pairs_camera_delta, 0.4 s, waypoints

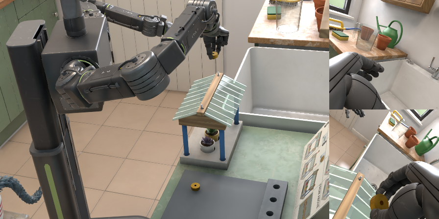R 149 -173 1534, 8 85 53, 47 -50 73, 19, tips 13 23 105, 20 55 105, 6 56 105, -9 35 47, -18 35 43. L 137 -288 2001, 73 62 -29, -66 54 -52, 81, tips 13 10 103, 18 -89 104, 3 -90 105, -11 -90 102, -24 -88 86. Base. Camera 1043, -8 -84 -53

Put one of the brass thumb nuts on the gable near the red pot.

R: position x=+30 y=-66 z=+68 rotation rx=-1.1 ry=-13.8 rz=-9.1 grip=-15 thumb thumb_x=+1 thumb_y=+12 thumb_z=-3 index index_x=-1 index_y=-6 index_z=-2 middle middle_x=+0 middle_y=-6 middle_z=-2 ring ring_x=+0 ring_y=+0 ring_z=+0 little little_x=+0 little_y=+0 little_z=+0 | L: position x=+0 y=+0 z=+1 rotation rx=+0.0 ry=+0.1 rz=+0.0 | base forward=+0 left=+0 turn_left=+0.0
